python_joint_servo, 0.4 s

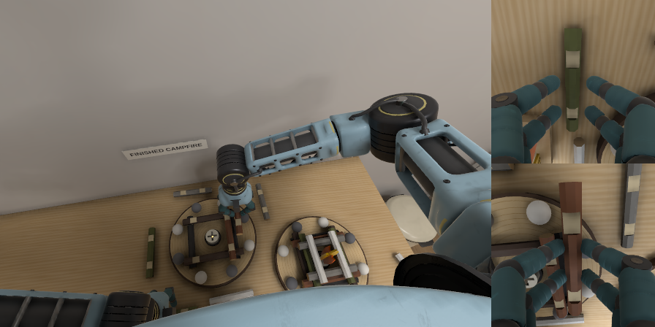R joints 74 22 -107 102 -110 71 0, 373 -36 852, 0 -1 -100, -9 -100 1, 12, tips 19 -15 130, 19 14 131, -19 15 131, -19 -14 131. L joints 55 56 -127 139 -157 70 101, 151 180 804, 0 0 -100, 100 -4 0, 26, tips 18 21 131, 19 -21 131, -19 -21 131, -19 21 131. Torso joints 776. Base. Camera 122 -13 1463, 54 -11 -84, -19 -98 0
right.servo_j([1.286, 0.393, -1.873, 1.776, -1.928, 1.244, 0.006])
right.gripper.move(0.012)
right.move_thumb(0.019, -0.015, 0.130)
right.move_index(0.019, 0.014, 0.131)
right.move_middle(-0.019, 0.015, 0.131)
right.move_ring(-0.019, -0.014, 0.131)
left.servo_j([0.965, 0.982, -2.222, 2.423, -2.741, 1.228, 1.761])
left.gripper.move(0.026)
left.move_thumb(0.018, 0.021, 0.131)
left.move_index(0.019, -0.021, 0.131)
left.move_middle(-0.019, -0.021, 0.131)
left.move_ring(-0.019, 0.021, 0.131)
torso.move(0.776)
base.move(0.000, 0.000, 0.000)

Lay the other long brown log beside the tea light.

right.servo_j([1.222, 0.062, -1.851, 1.606, -1.942, 1.295, 0.123])
right.gripper.move(0.000)
right.move_thumb(0.019, -0.004, 0.126)
right.move_index(0.019, -0.004, 0.123)
right.move_middle(-0.019, -0.002, 0.124)
right.move_ring(-0.019, 0.004, 0.123)
left.servo_j([0.967, 0.984, -2.222, 2.426, -2.740, 1.228, 1.760])
left.gripper.move(0.025)
left.move_index(0.019, -0.022, 0.131)
torso.move(0.775)
